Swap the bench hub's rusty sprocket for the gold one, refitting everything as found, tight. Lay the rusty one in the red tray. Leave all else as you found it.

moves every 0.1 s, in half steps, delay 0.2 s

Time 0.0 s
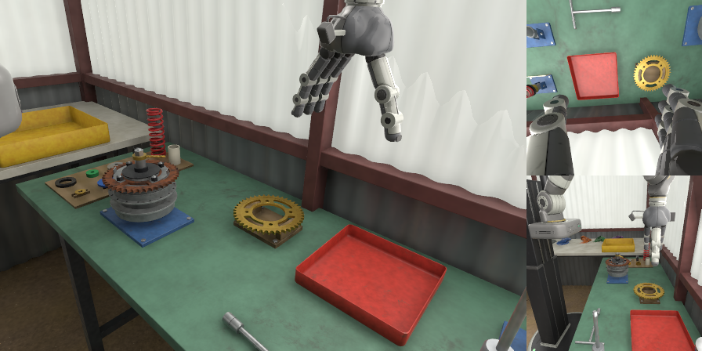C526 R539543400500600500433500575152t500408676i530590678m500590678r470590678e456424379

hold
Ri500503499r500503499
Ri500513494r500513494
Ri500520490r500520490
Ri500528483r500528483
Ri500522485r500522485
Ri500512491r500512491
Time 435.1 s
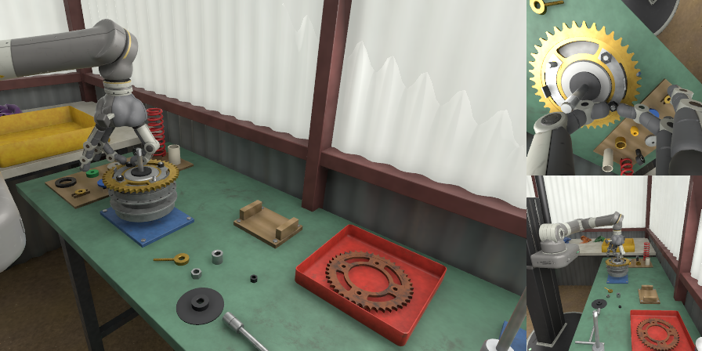C526 R419593447499600500400499501012t500480659i530597676m500515660r470603673e326540419

R501498498501392498500i500516490r500517488e498436488
R501500498500392500500t500501499i500514491r500512491
R501500498500392500500t500501499i500511491r500505496
R503500499500392500500i500510492r500505496
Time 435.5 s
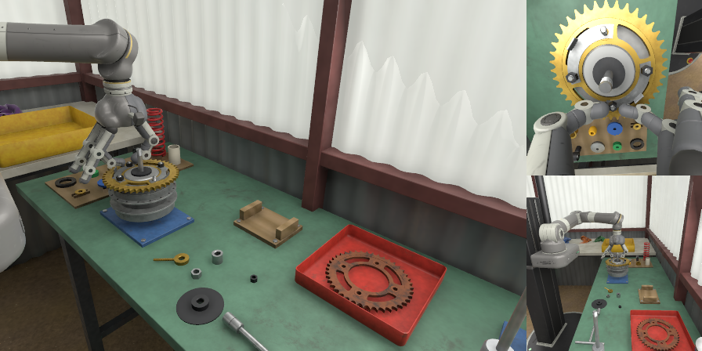C526 R419593447500600500432500427014t500480659i530612667m500517660r470616664e325524417

R503500499500392500500r500505496
R501500498501394498500r500505496
R500500500501418498500i500501499e511452485
R500498500500462500500r500503497
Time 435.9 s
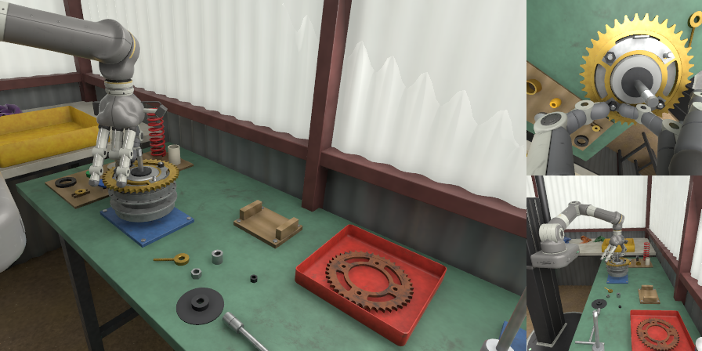C526 R420593447499600500509500400013t500480658i530623658m500517660r470621660e329507414

Ri500501499
hold
hold
Rt500505500m500495500
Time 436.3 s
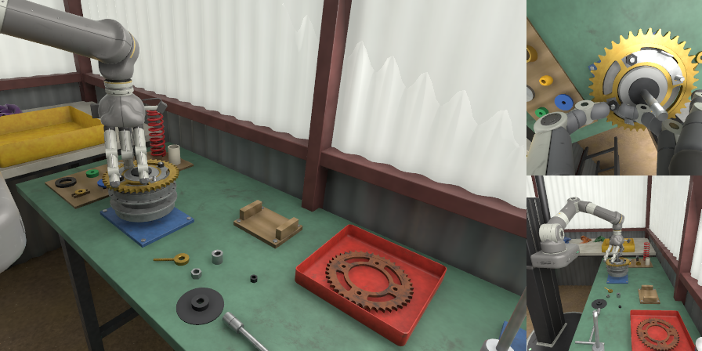C526 R420593447499600500536500407013t500480658i530624658m500517660r470624658e331500412

R500500500501502498500
R500500500501508498500t500501500m500495500
R501500498500522500500t500499500m500495500
R501500498499556502500t500501499m500497499
R500500500500592500500t500504498i500496503m500496497r500496504
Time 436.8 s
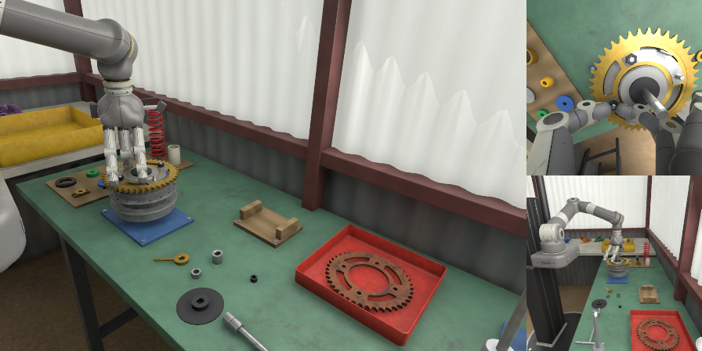C526 R419593447500600500533500405007t500483658i530624657m500513660r470625657e330501412

R499502502500606500500t500506498i500494505m500495497r500493506
R498502499500608500500t500506497i500492506m500494496r500493506e487580516
R500500500500608500500i500493506m500493496
R500502500500608500500t500506497i500492505m500492496r500495504
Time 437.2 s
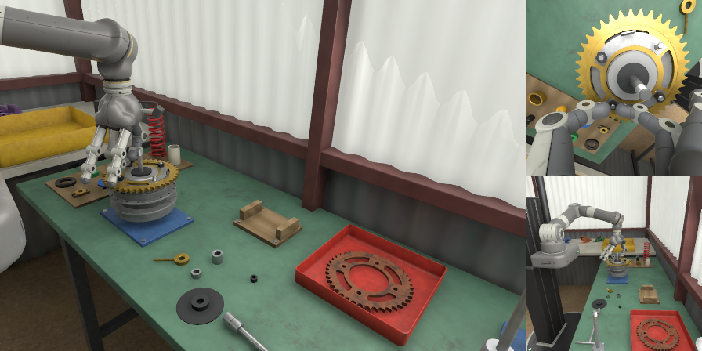C526 R419593447500600500473500404007t500482658i530621660m500512660r470622660e327513415

R500500500500608500500t500507496i500492505r500494504
R500500500499608502500i500493504m500491495r500495504
R500502500500608500500t500508496i500495504m500490495r500495503
R500502500500600500500i500495503m500489494r500495503
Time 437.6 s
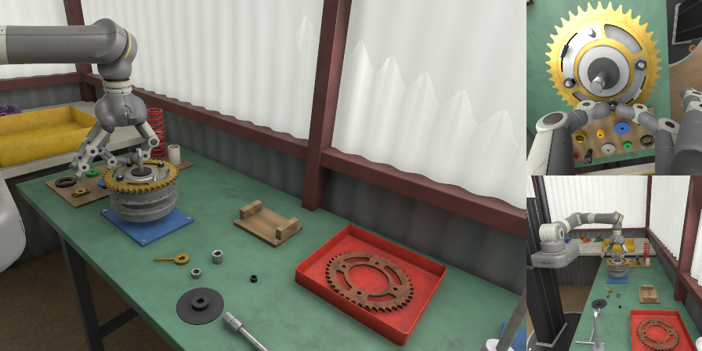C526 R419593447500600500410500456006t500483659i530611667m500512660r470615665e325530417

R500500500502560501500t500508495i500494504m500488493
R501500498502520501500t500509495i500494503m500487493r500494503
Ri500495503r500493504
Rt500510494i500495502m500486492r500492504
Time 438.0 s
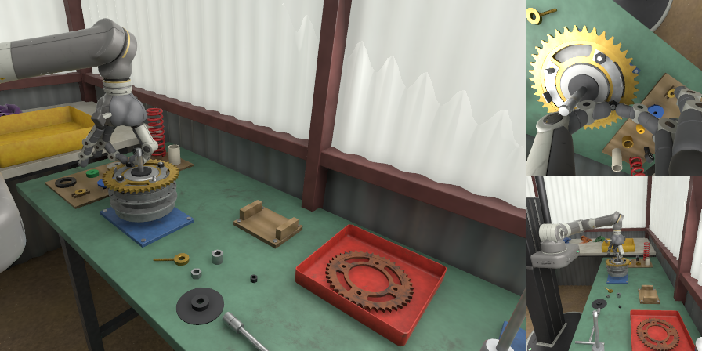C526 R419593448500600500403500523006t500483659i530605671m500512660r470608669e326543419

Rt500508496i500497501m500489494r500495503
R501500498499498502500t500503499i500501500m500496498r500501499
Rt500499500i500504498m500501500r500505497
R501502498500498500500t500497500i500503499m500502500
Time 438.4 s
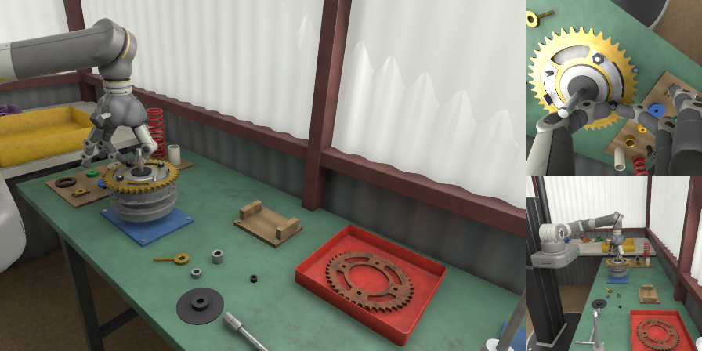C526 R419593448500600501403500524006t500483659i530599674m500512661r470601673e326543419

R499502497500492500500t500496500m500504500
R498500499500458500500t500497500
R500500500500422500500t500499500i500505497m500503500r500505497
R501498498500406500500i500513491r500511493
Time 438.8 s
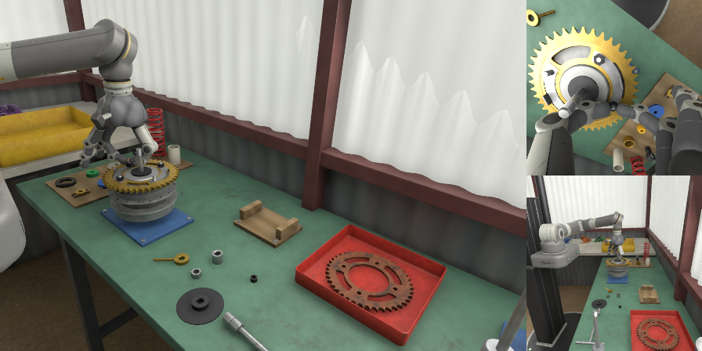C526 R419593447500600500402500521010t500481659i530602673m500514661r470605671e326542419

R501498498500404500500t500501499i500516489r500512492e495440491
R501500498500406500500i500514490r500511492
R500500500501412498500i500509493r500509493
R500498500501446498500i500506495r500507495
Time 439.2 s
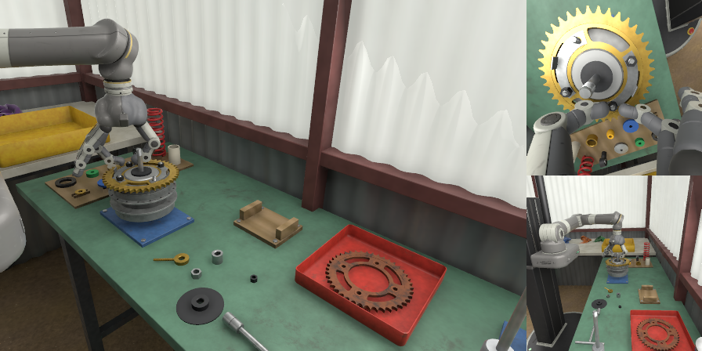C526 R419593447499600500410499456014t500480658i530613666m500517661r470614665e325529418

Ri500504497
R502500501500498500500
R502500501500500500500
hold
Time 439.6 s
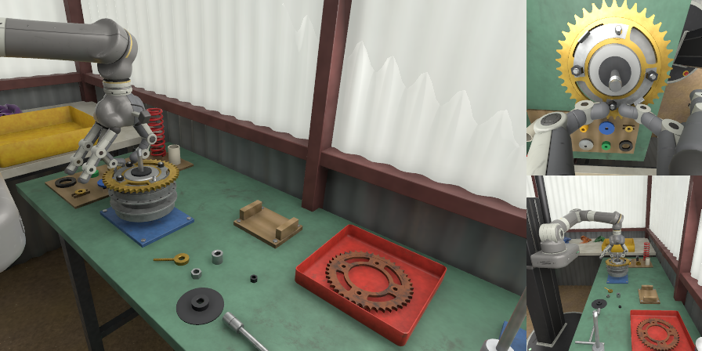C526 R419593447500600500436500423013t500480658i530623658m500517660r470624658e325521416

Rt500504500i500500499m500495500r500501499
Rt500505500
R501500498500502500500i500501499m500495500
Rt500499500m500494500
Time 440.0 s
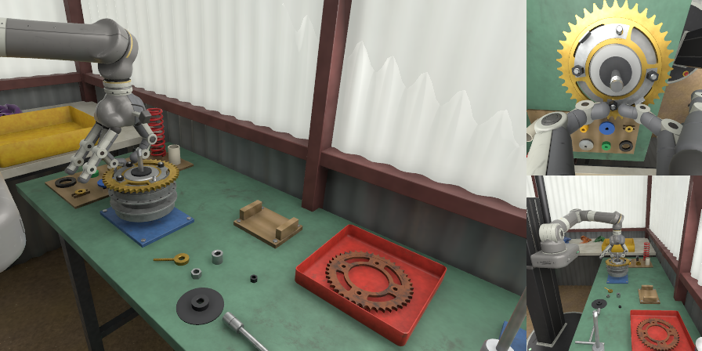C526 R419593447500600500436500423012t500481658i530624658m500516660r470624658e325521416

R499502497500508500500t500501499m500497499
R498502499500542500500t500505496i500495504m500493495r500496503
R499502502500578500500t500509495i500493506m500489493r500493506
R499500502500592500500t500510494i500493506m500487492r500493506
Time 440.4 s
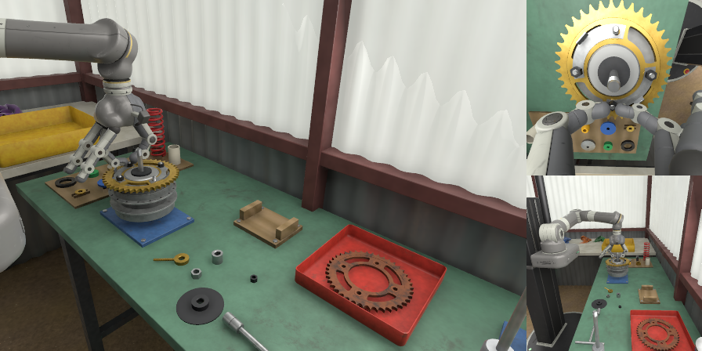C526 R419593447500600500431500428006t500482659i530625657m500511661r470625657e325522416

R500500500500596500500t500510495i500492506m500486492r500492506
R502500501500596500500t500511494i500492506r500492506
R502500501500588500500i500492506r500492506
R502500501502554501500i500492505m500485491r500492505
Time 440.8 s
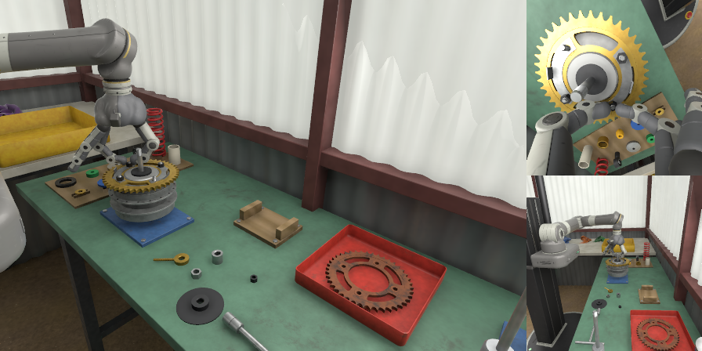C526 R419593447500600500400500490007t500482659i530616664m500512660r470616664e325534418

R500502500i500492505r500492505
R500502500499502502500i500492505r500492505
Ri500492505r500492505
R500502500500500500500i500492504
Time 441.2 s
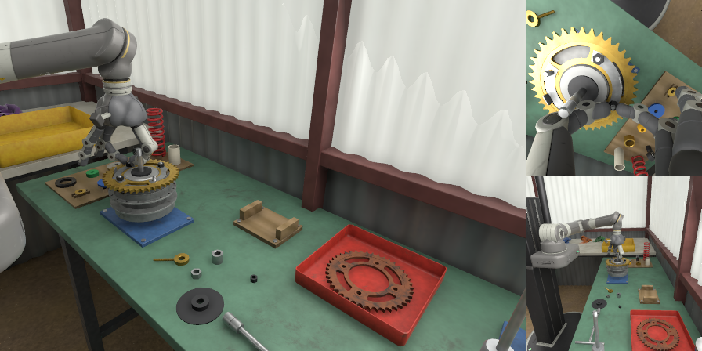C526 R419593447500600501403500523008t500482659i530607670m500513661r470607670e326542419

hold
Rt500508496i500499501m500488493r500499500
Rt500503499i500503499m500496498r500501499
Rt500499500m500501500r500502499
Rt500498500i500502499m500502500
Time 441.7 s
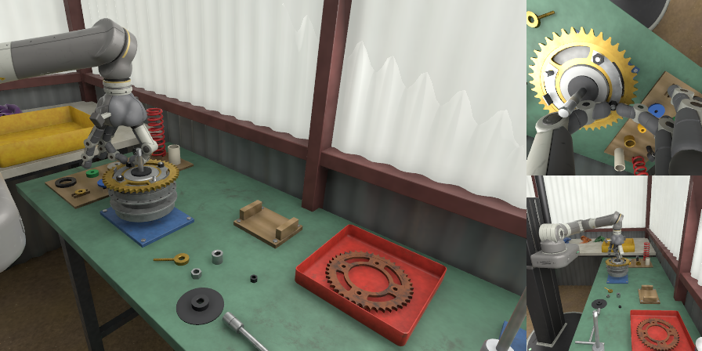C526 R419593447500600500403500524008t500482659i530598675m500513661r470599675e326542419

Rt500496500m500504500
Rt500495500m500505500
Ri500512493m500506500r500511493
Rt500498499i500517488m500504499r500514491
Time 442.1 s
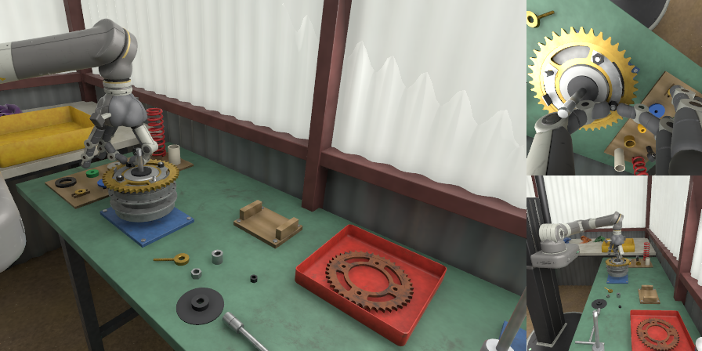C526 R419593447500600500403500524010t500481659i530601674m500514661r470601674e326542419

Ri500517488r500515490
Rt500500499r500513490
Ri500508493r500510492
R501486498m500501500r500507494
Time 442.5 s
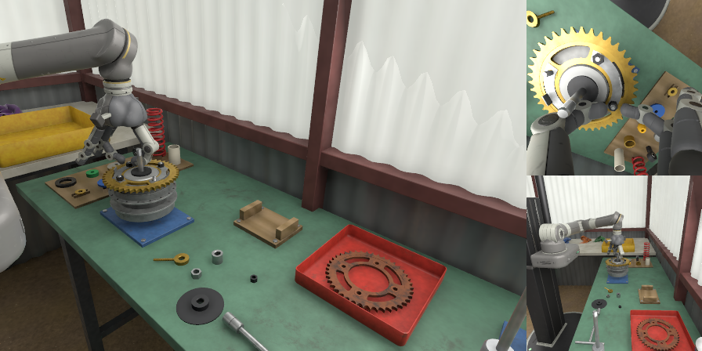C526 R419593447500600500403500524020t500477658i530614666m500520660r470614666e326542419

R501464498500498500500i500505496
R503438497500484500500i500503497
R509416493500460500500r500501499
R525414482500440500500i500505496
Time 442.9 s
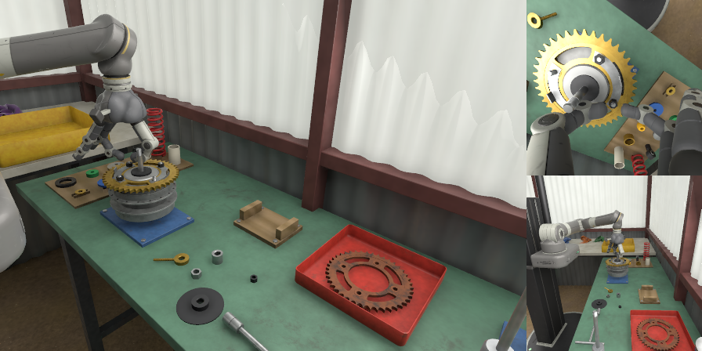C526 R419589447500600500403500523020t500477658i530618663m500521660r470624658e326539419

R544426466500426500500i500505496r500502498
R562452454498422499500
R575486444498426499500i500505496
R579516439498434499500
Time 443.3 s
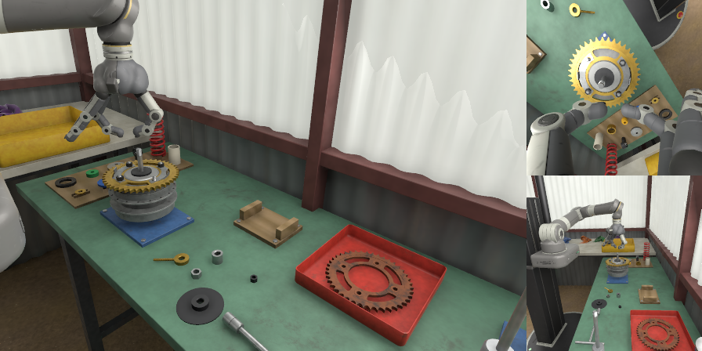C526 R424572443500600501402500480021t500477658i530620661m500521660r470623659e330514418

R578532441500442500500
R576538440501448498500
R576540440499448497500
R576540440499448497500
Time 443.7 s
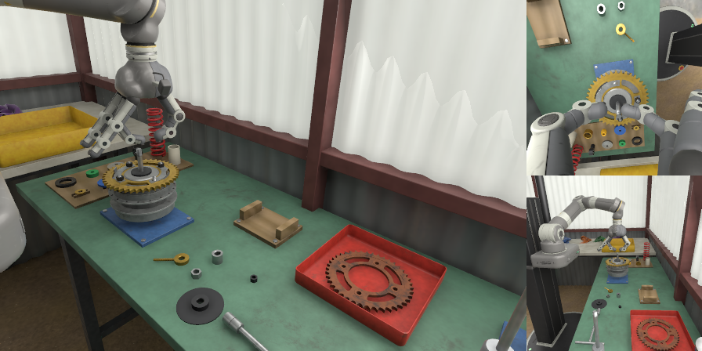C526 R441573431499600500425499434021t500477658i530623659m500521660r470623659e344496420

R576540442501450498500
R576542442501450498500
R576540440499448497500
R576540440499448497500
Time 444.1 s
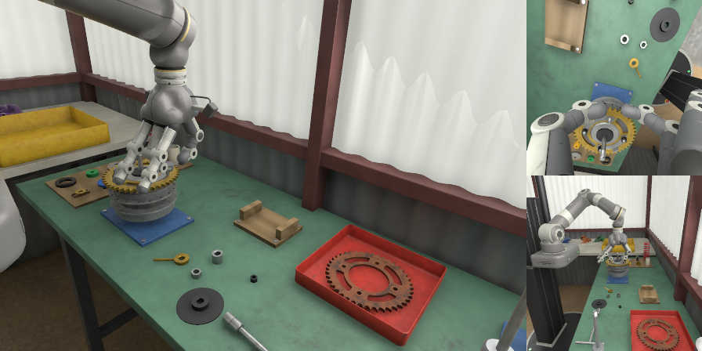C526 R458581418499600500457500409021t500477658i530623659m500521660r470623659e364487423

R576540440499448497500
R576540442499450497500
R576542442500450500500e608496490
R576542440500448500500
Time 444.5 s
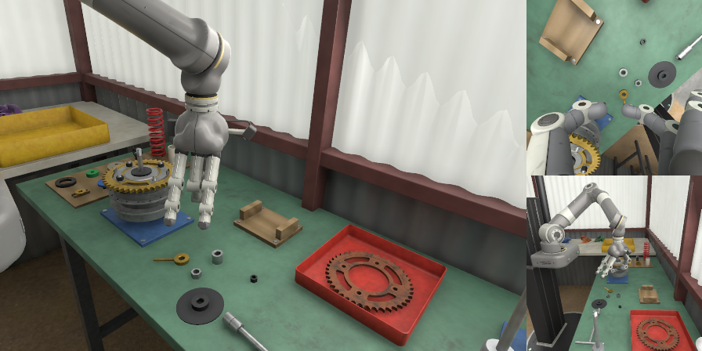C526 R475590405499600500497500400021t500477658i530623659m500521660r470623659e387480423

R576544440501448498500
R567552447501454498500
R557568456499464497500
R539574468499474497500
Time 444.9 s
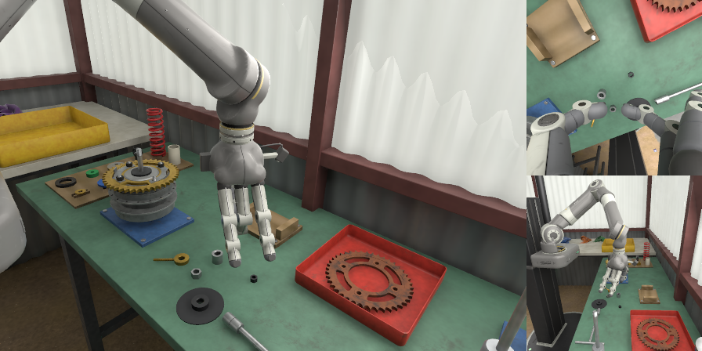C526 R492599392499600500537500407021t500477658i530623659m500521660r470623659e412479418

R519566484501488498500
R505546493501496498500e521530511
R501522498e504518510
R497506501e498504504
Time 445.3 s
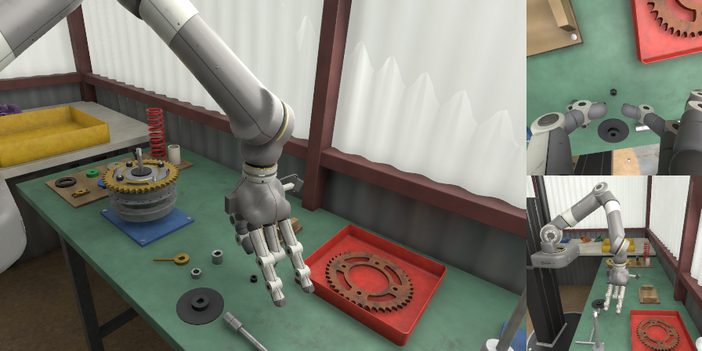C526 R501612385499600500555500417021t500477658i530623659m500521660r470623659e428486416

hold
hold
hold
hold
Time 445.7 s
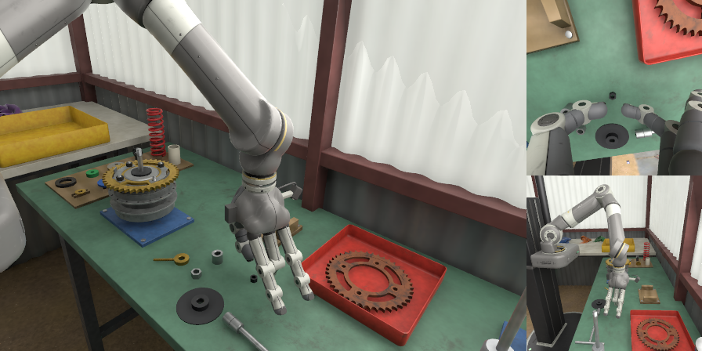C526 R501616385500600500556500417021t500477658i530623659m500521660r470623659e429488417

R499500502
hold
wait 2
R502514501e499516502
R501530503e505524504
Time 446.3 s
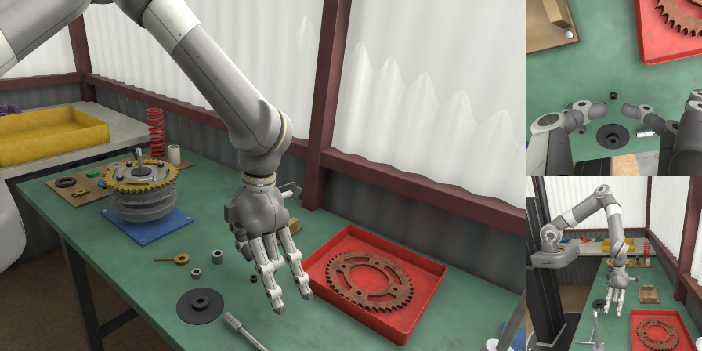C526 R501616385500600500556500417021t500477658i530623659m500521660r470623659e429488417

R499532502
R500528500
R499524497
R500518500
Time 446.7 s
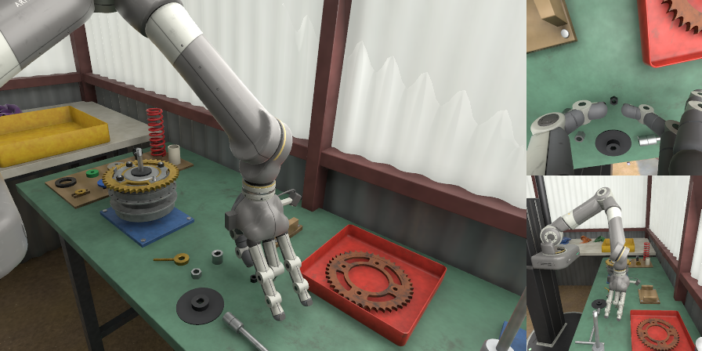C526 R501621386500600500556500417021t500477658i530623659m500521660r470623659e430492418

R500508500
hold
hold
Rt500505500m500495500r500502498
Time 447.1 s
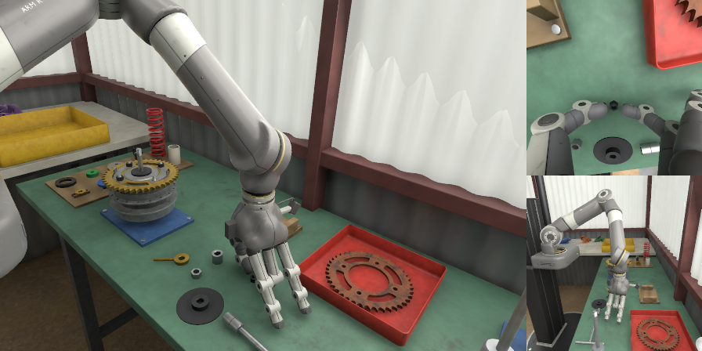C526 R501625385500600500556500417021t500477658i530623659m500521660r470623659e432494419

hold
Rm500495500
Rt500503500m500495500
Rt500503500m500495500
Rt500503500m500495500
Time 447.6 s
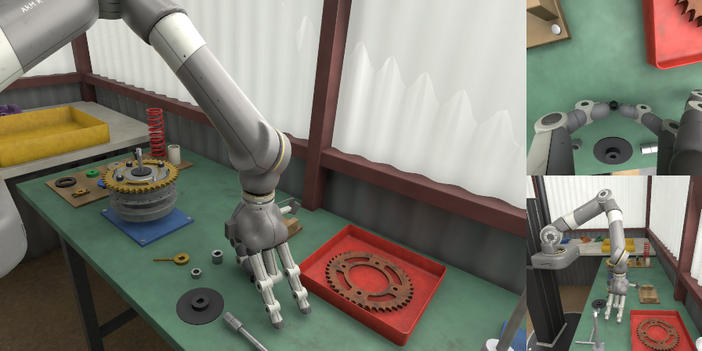C526 R501625385500600500556500417013t500481658i530623659m500517660r470622659e432494419

Rt500504500m500495500
Rt500500499m500497498
Rt500504497i500499501m500492495r500499500
Rt500507495i500495504m500487492r500496503
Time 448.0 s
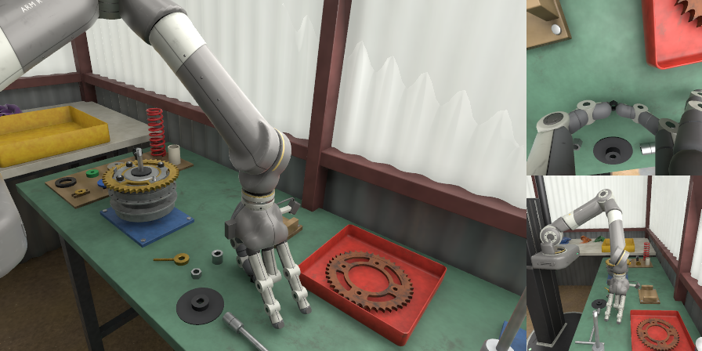C526 R501625385500600500556500417006t500483658i530623659m500513661r470622660e432494419

R500498500t500509495i500491507m500486492r500493506
R500488500t500510495i500491507m500485492r500494504
R500472500500498500500i500492506r500495503
R497448501500488500500i500492505r500496503
